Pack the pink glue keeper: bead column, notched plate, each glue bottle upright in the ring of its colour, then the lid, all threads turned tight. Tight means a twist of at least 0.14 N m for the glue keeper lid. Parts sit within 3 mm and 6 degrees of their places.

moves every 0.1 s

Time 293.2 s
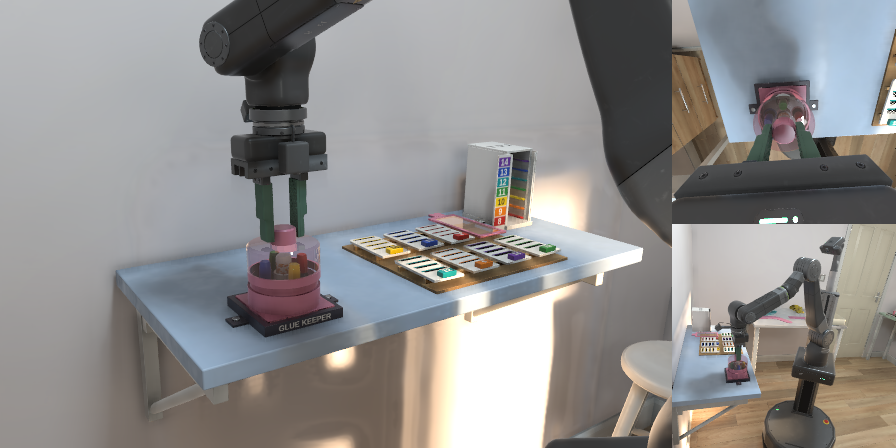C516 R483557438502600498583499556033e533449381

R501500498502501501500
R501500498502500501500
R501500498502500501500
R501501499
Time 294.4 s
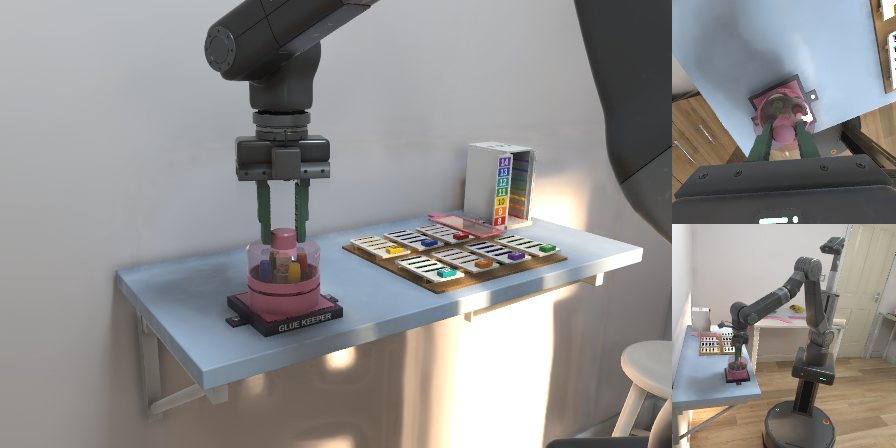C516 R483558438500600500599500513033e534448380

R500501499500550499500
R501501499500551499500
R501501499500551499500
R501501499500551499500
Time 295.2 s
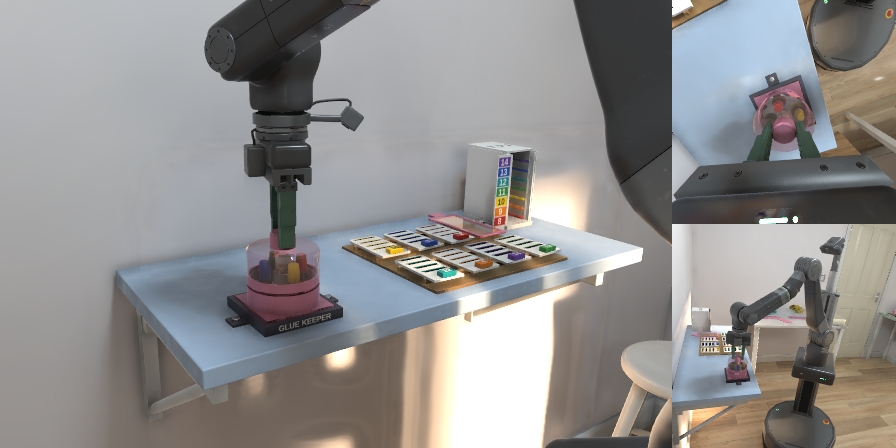C516 R483558438500600500519500402033e534448380

R500501499500551500500
R500501499499551500500
R500501499499551500500
R500501499500551500500
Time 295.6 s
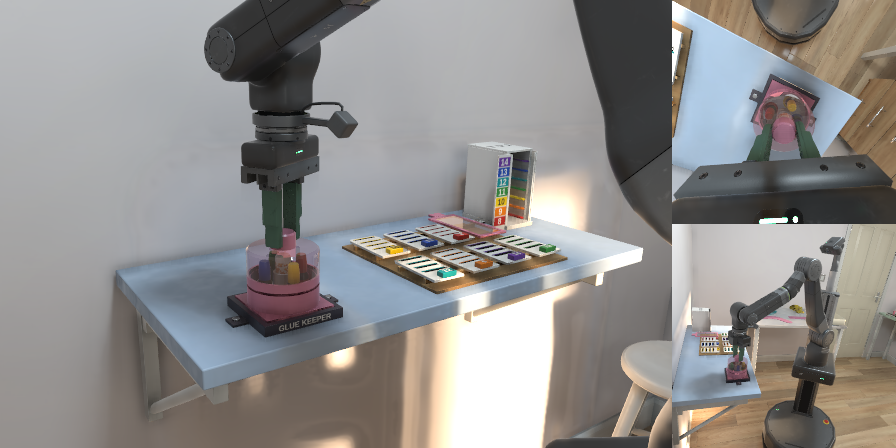C516 R483558438500600500447500415033e534448380

R500501499500551500500
R500501499500551500500
R500501499500551500500
R501501500500551501500
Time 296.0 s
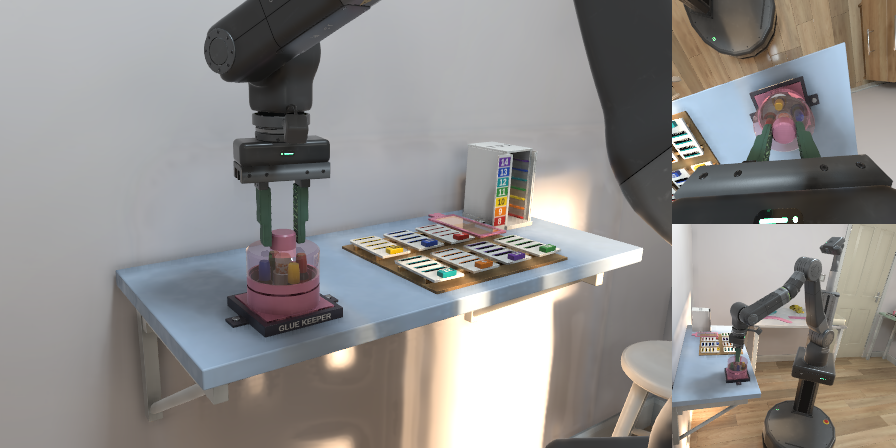C516 R483559438500600500406500466033e534448380

R501501500500551501500
R500501500500551500500
R500501499500551500500
R500501499500551501500
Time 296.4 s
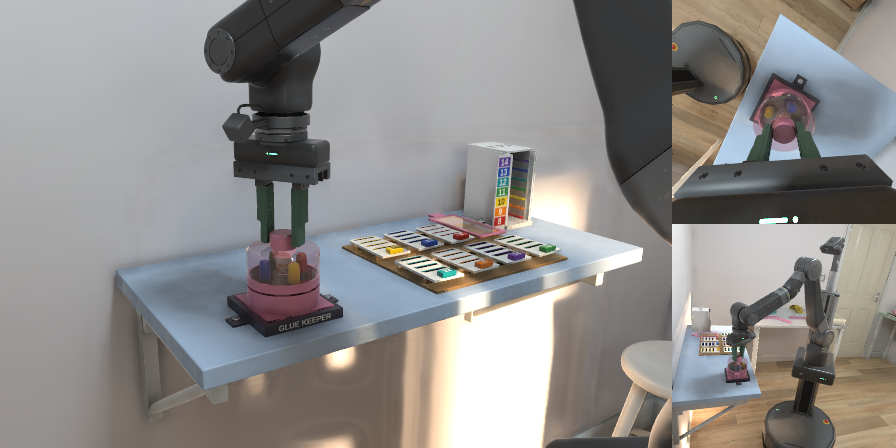C516 R483559438500600500408500539033e534448380

R501501499500551501500
R501501499500551501500
R501501499500551500500
R501501499500551500500
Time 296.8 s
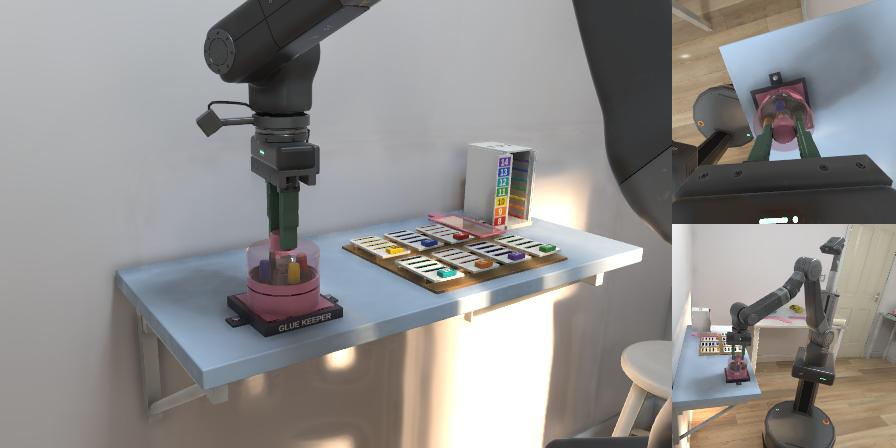C516 R483559438500600500469500595033e533448380

R501501499501550500500
R501501499501547500500
R501501499501537500500
R501501499501526500500
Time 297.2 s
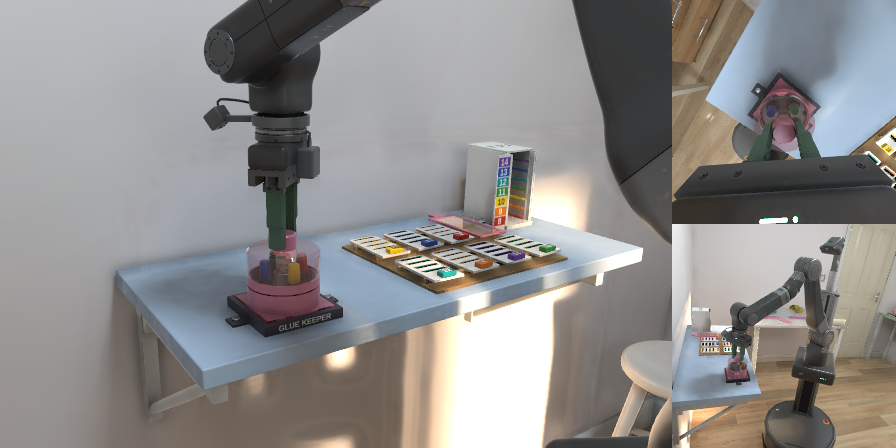C516 R483559438500600500524500597033e533448380

R501500499501514500500
hold
hold
R501501499501500500515
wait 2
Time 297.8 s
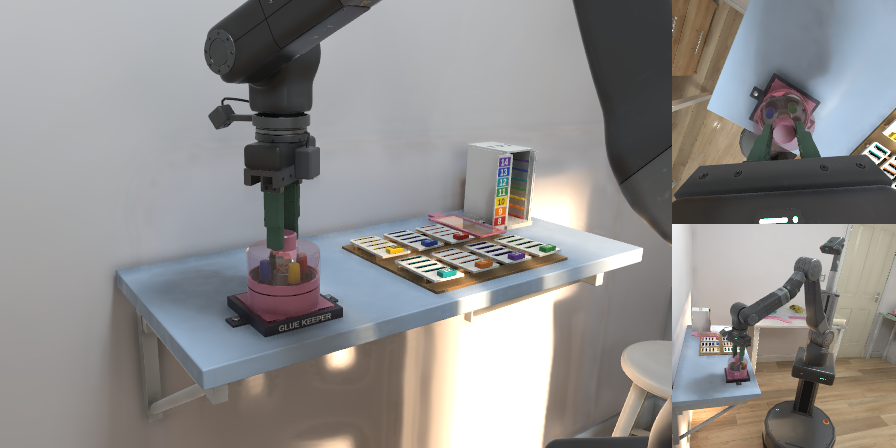C516 R483559438500600500536500593033e534448380

hold
hold
hold
R500498499500499500500
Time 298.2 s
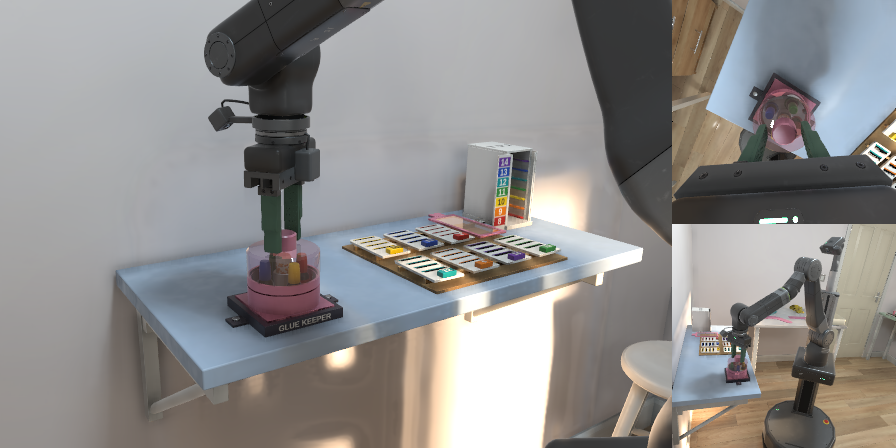C516 R483559438500600501536499593048e533448380

R500497499500493500500
R501497499500485500500
R501498499500472500500
R501499500500460500500
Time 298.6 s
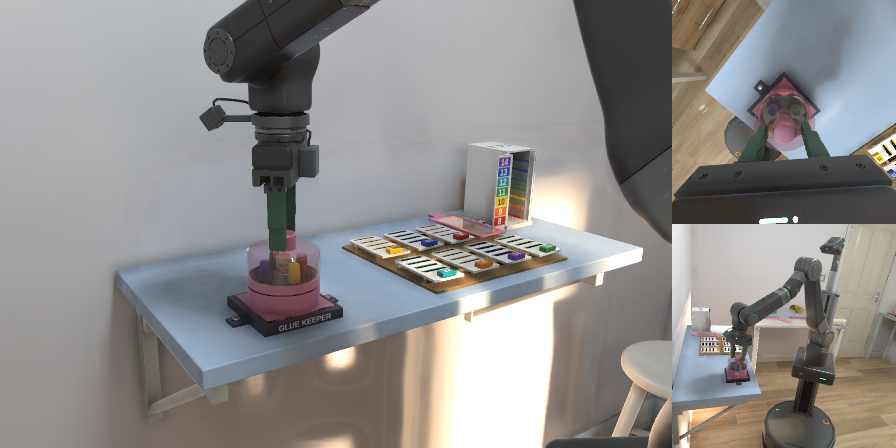C516 R483559438500600500513500599048e534448380

R501499500500454500500
R501499499500452500500
R501499498500451500500
R501499499500451500500
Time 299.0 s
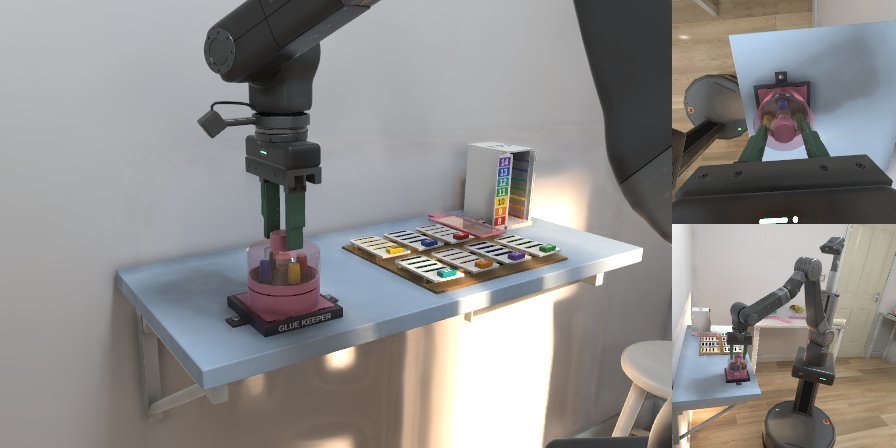C516 R483559438500600500445500584048e534448380

R501499499500451500500
R501499499500451500500
R500499499500451500500
R500499499500451500500
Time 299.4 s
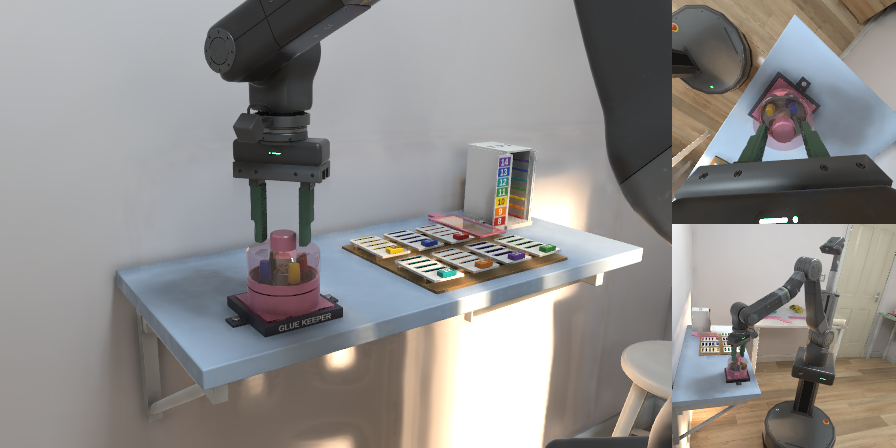C516 R482558438500600500401500516048e534448380

R501499499500451500500
R501499499500451500500
R501499499500451500500
R501499499500451500500
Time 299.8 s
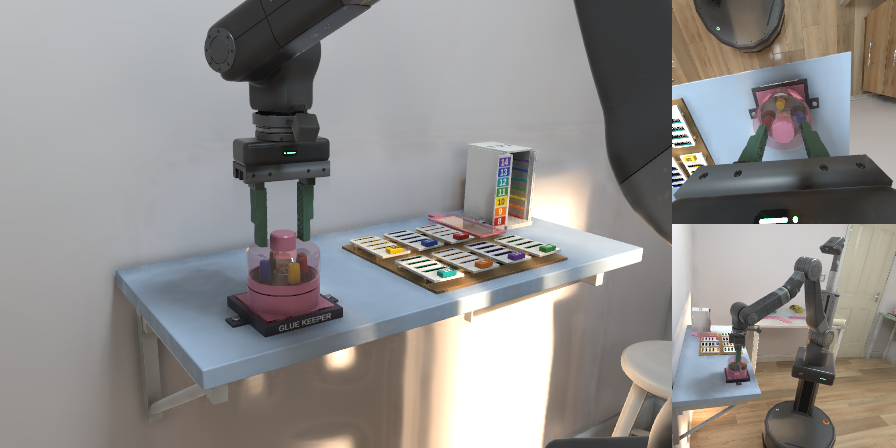C516 R482558438500600500411500454048e534448380

R501499499500451500500
R501499499500451500500
R501500499500451500500
R501500499500451500500
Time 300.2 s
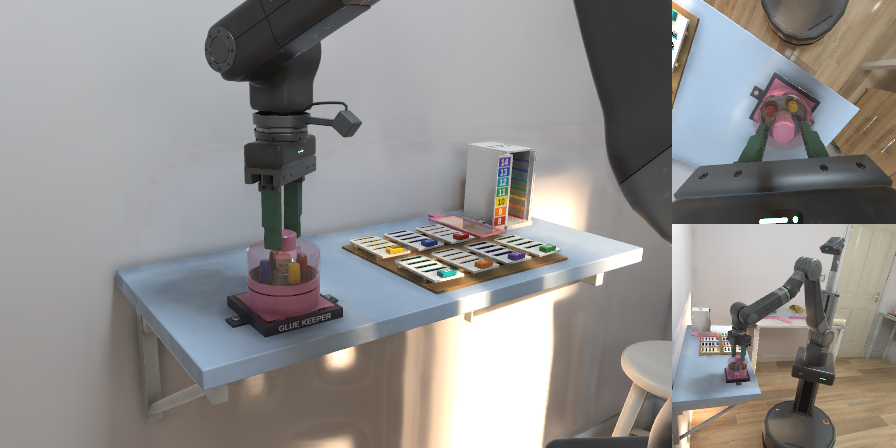C516 R483558438500600500474500404048e534448380

R501499499500451500500
R501499499500451500500
R500499499501451500500
R500499499501452500500
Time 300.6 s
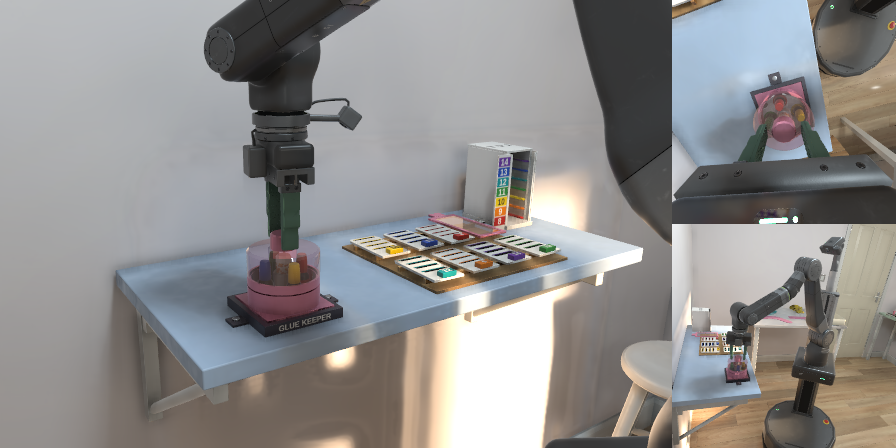C516 R482558438500600500545500411048e534448380

R501499499500455500500
R501499500500459500500
R501500500500470500500
R501501499500481500500
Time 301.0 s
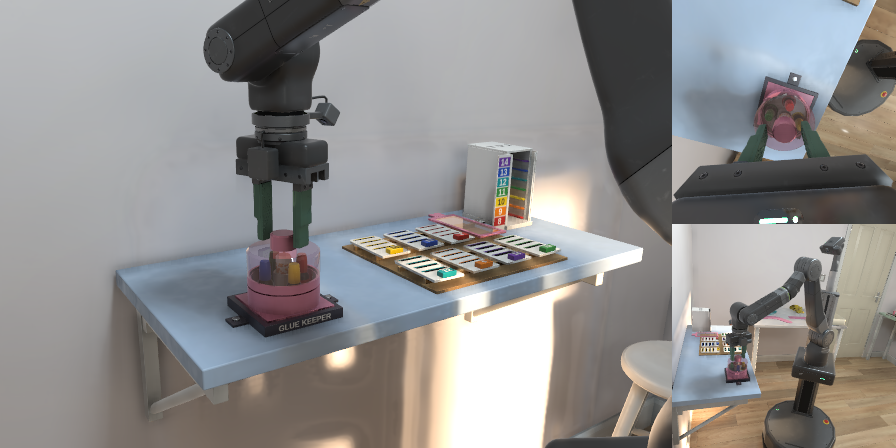C516 R483559438500600500584500445048e534448380

R501501498500491500500
hold
R501499499
hold
R501499500500500500460
R501499499500500500460
R501499499500500500460
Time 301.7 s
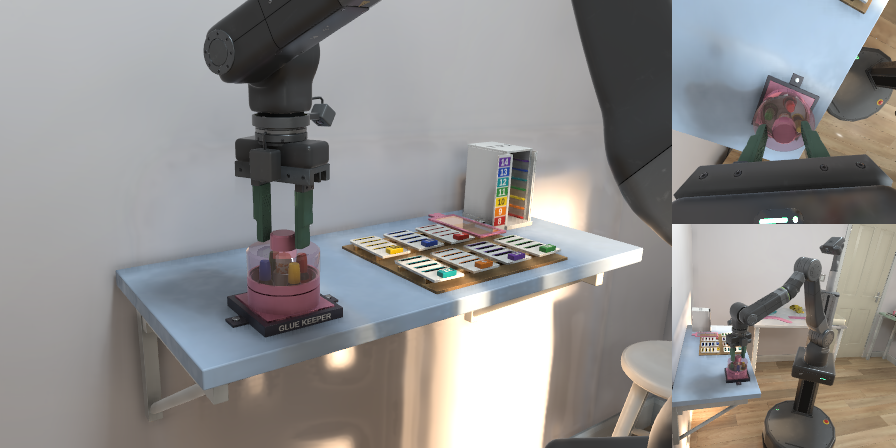C516 R483559438501600500586499450048e533448380

hold
hold
R500500499500500501467
R500500499500503501500
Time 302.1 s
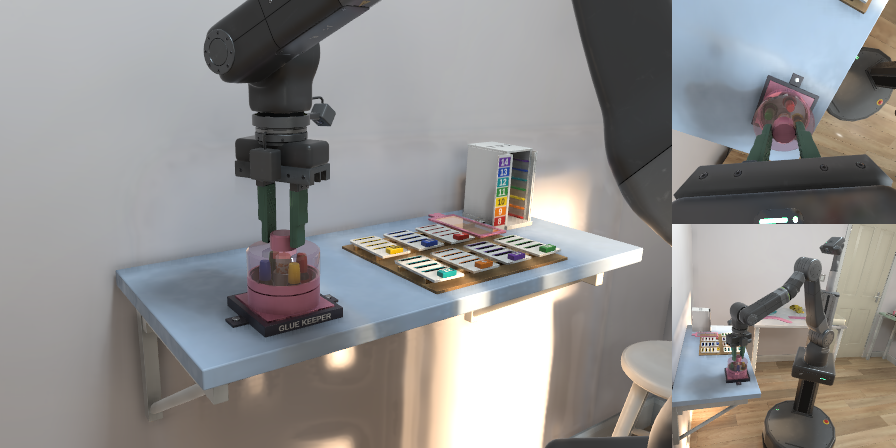C516 R483559438500600500587500450033e533448380

R500500499500515500500
R500500499501529500500
R500500499501541500500
R500500500500549500500
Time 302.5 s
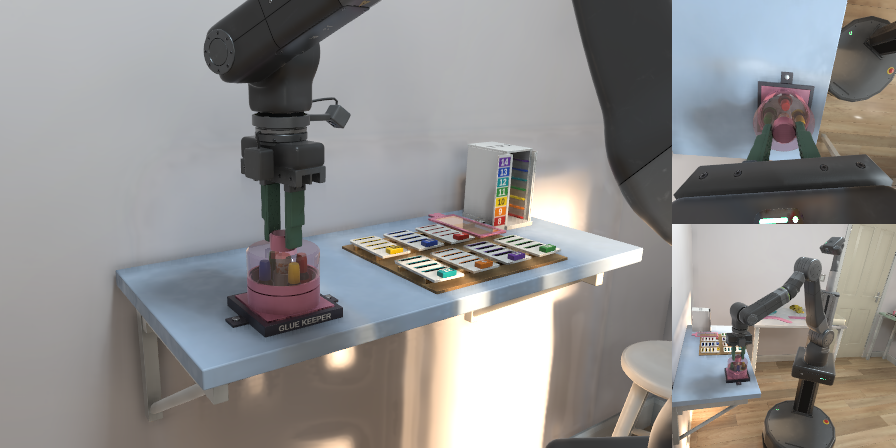C516 R483559438500600500561500421032e533448380

R500501500501552500500
R500500500501552500500
R500500500501552500500
R501501500501552500500
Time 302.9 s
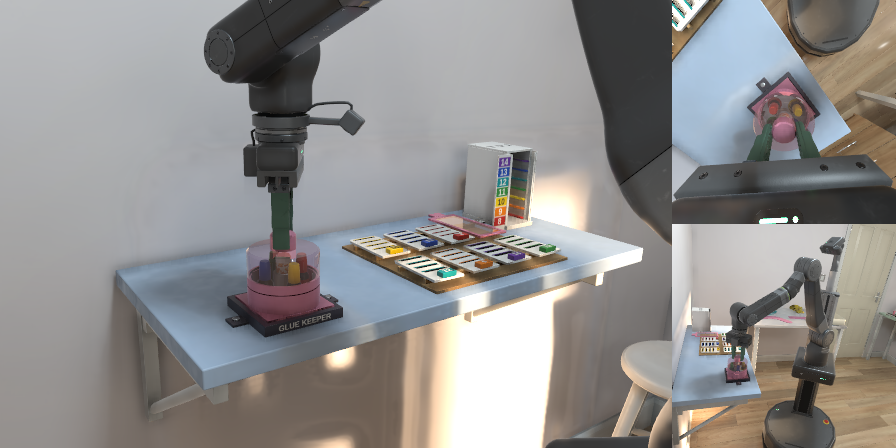C516 R483559438500600500487500401032e533449380

R501500500501552500500
R501500501500552500500
R501500501500552500500
R501500500501552500500
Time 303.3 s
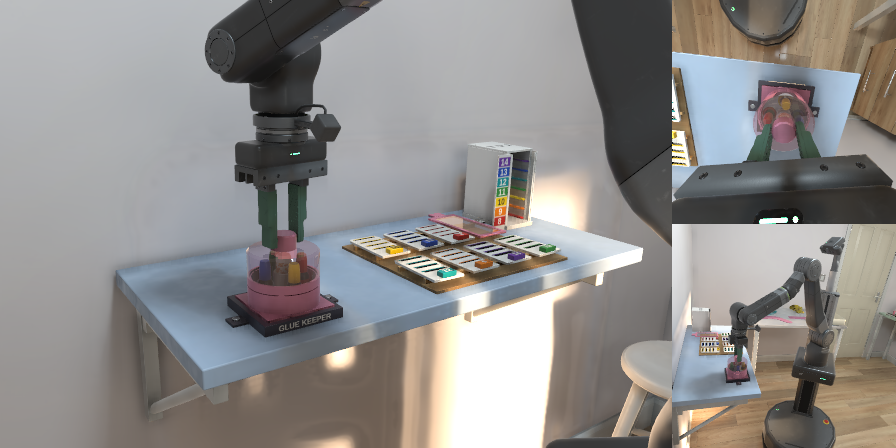C516 R483559438500600499421499438032e533449380

R501501500501552500500
R502500500500552500500
R502500500500552499500
R502501500500552499500
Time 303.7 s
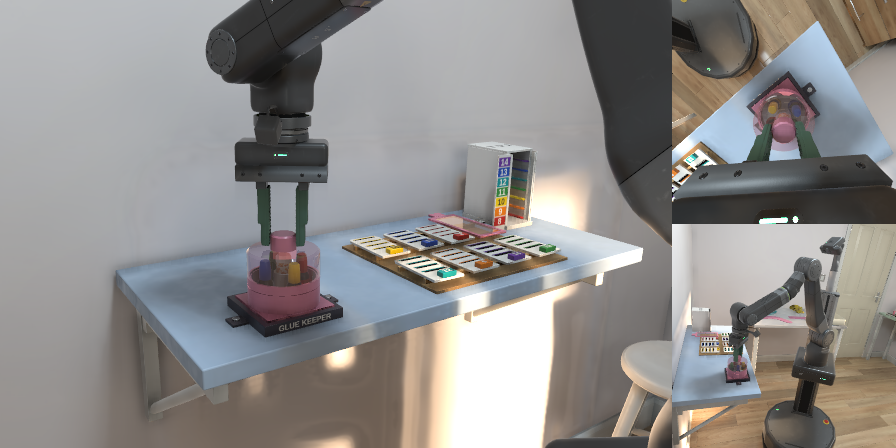C516 R483559438500600500401500511032e534448380

R502500500500553499500
R502500500500552500500
R502500499500551500500
R502501499500548500500
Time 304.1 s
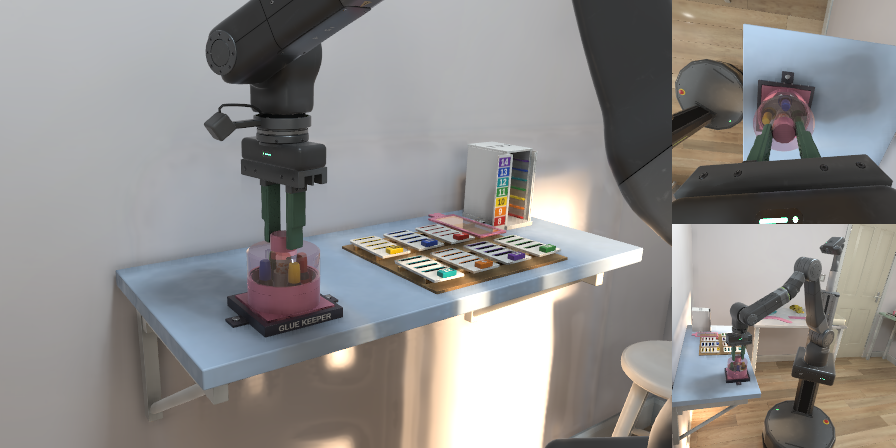C516 R483559438499600500437500578032e534448380

R502500499500538499500
R502500499500527499500
R502500500500515500500
R501500500500507500500
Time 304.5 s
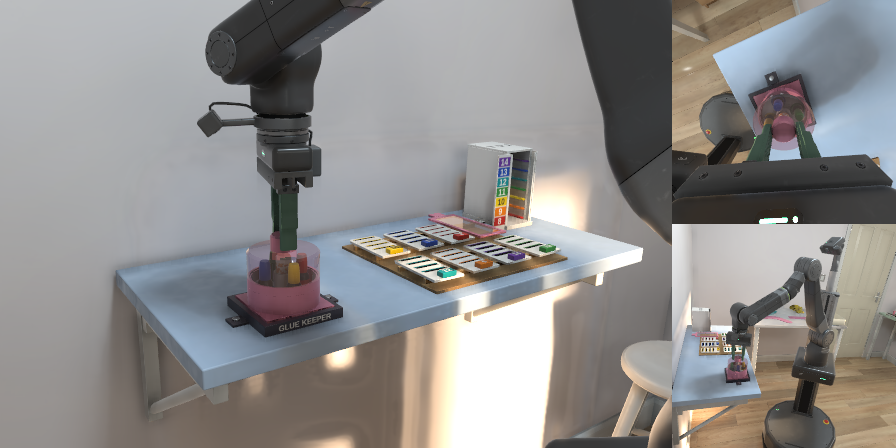C516 R483559438500600500472500596033e534448380

hold
hold
R501500500500502500527
hold
hold
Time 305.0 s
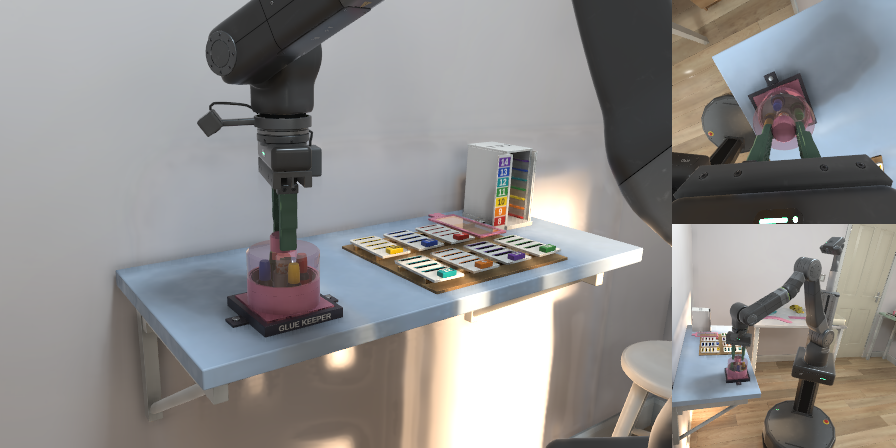C516 R483559438500600500474500597034e533448380

hold
hold
hold
R500493498
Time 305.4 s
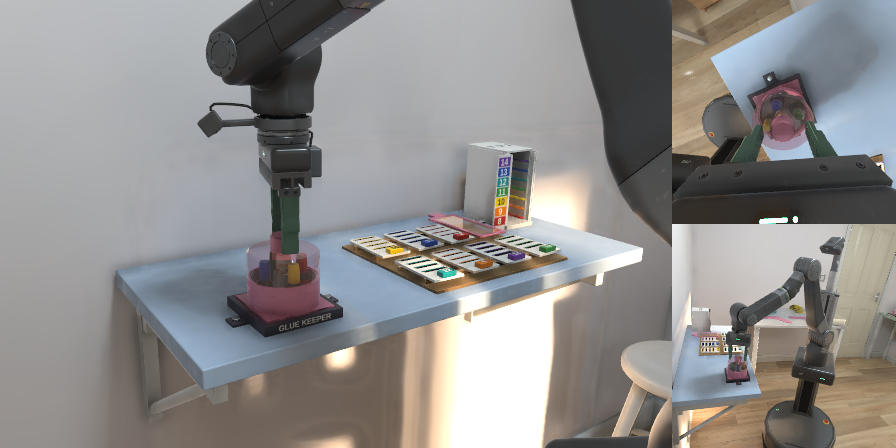C516 R483559438501600500475501597060e533449380

R501483498
R503472497
R507463493
R511461489
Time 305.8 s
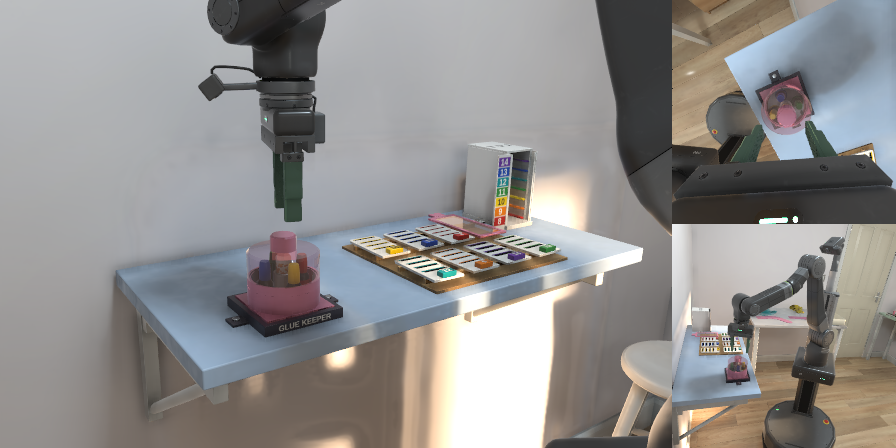C516 R484549437500600500475500597060e538445376

R513465487
R512473488
R509481491
R505489494
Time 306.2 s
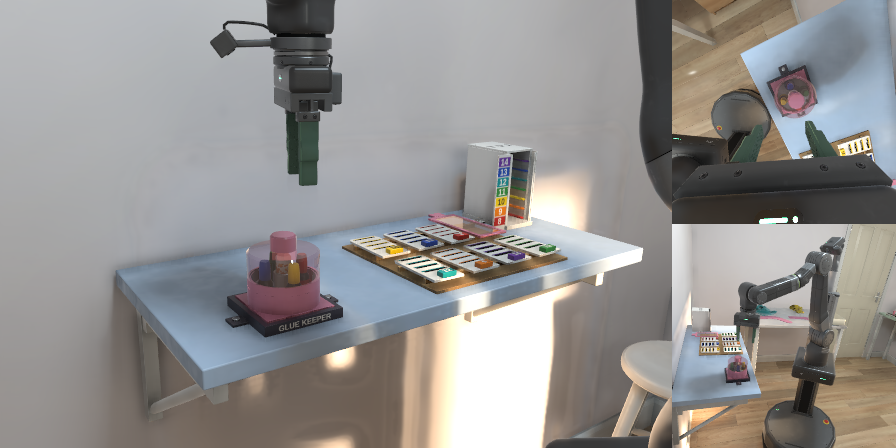C516 R489537432500600500475500597060e547441370

R503495497
hold
hold
hold
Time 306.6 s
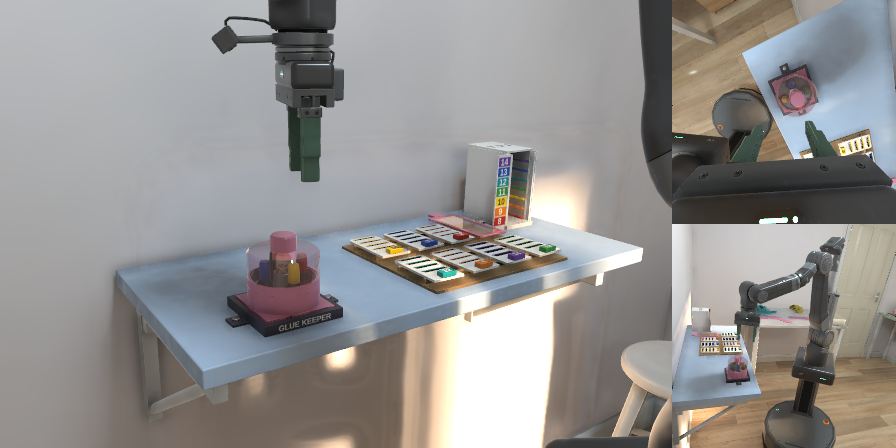C516 R490536432500600500475500597060e547440370

hold
hold
hold
hold
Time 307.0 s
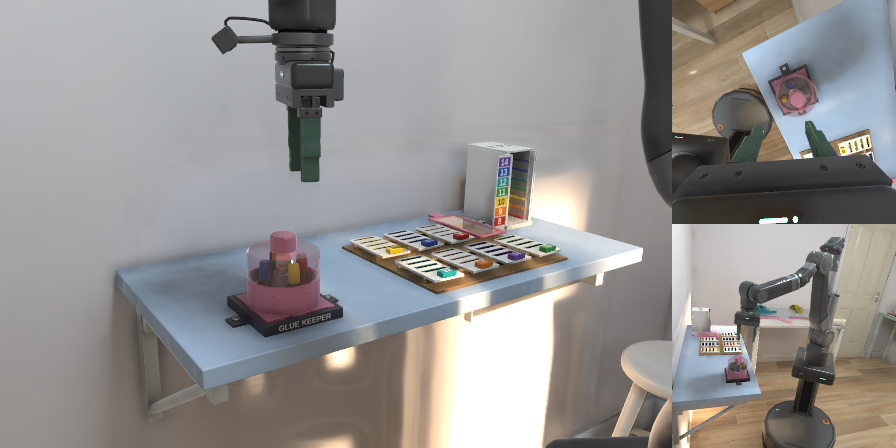C516 R490536432500600500475500597060e547440370

done
